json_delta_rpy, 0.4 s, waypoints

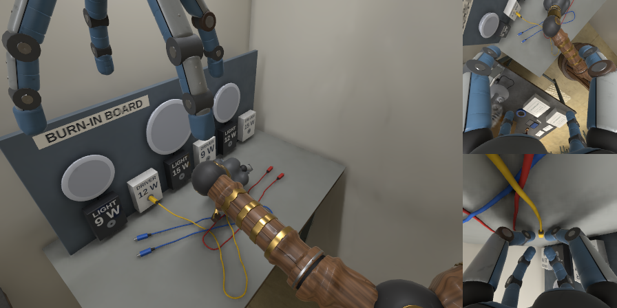R 788 -47 33, 36 -65 -67, 85 -7 52, 33, tips 0 -27 179, 27 0 179, 0 26 179, -27 0 179. L 618 279 501, 0 0 -100, 0 -100 0, 195, tips 0 110 179, 110 0 179, 0 -110 179, -110 0 179. Camera 347 397 616, 57 -55 -60, -68 -73 2

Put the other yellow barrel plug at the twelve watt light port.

{"right": {"position": {"x": -0.1, "y": -0.5, "z": -5.6}, "rotation": {"roll": 0.1, "pitch": 0.0, "yaw": 0.1}, "thumb": {"thumb_x": 0.0, "thumb_y": -0.1, "thumb_z": 0.0}, "index": {"index_x": 0.1, "index_y": -0.1, "index_z": 0.0}, "middle": {"middle_x": 0.0, "middle_y": 0.5, "middle_z": -0.4}, "ring": {"ring_x": 0.2, "ring_y": 0.8, "ring_z": -0.4}}, "left": {"position": {"x": -0.1, "y": 0.4, "z": -0.1}, "rotation": {"roll": 0.0, "pitch": -0.1, "yaw": 0.0}}}
